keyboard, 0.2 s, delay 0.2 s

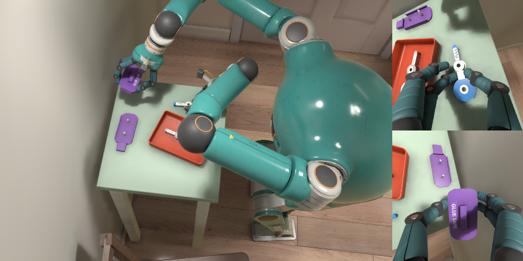R -155 1158 724, -47 83 -30, -87 -40 28, 49, tips 0 -24 145, 12 42 147, -12 42 147. L 32 1238 702, -60 80 -4, 32 29 90, 17, tips 0 20 144, 12 -24 147, -12 -5 147. Base. Camera 2059, 3 90 44, 100 -3 0

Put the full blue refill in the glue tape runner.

R> x15 L> x3 thumb 0 1 0 middle 0 -3 0
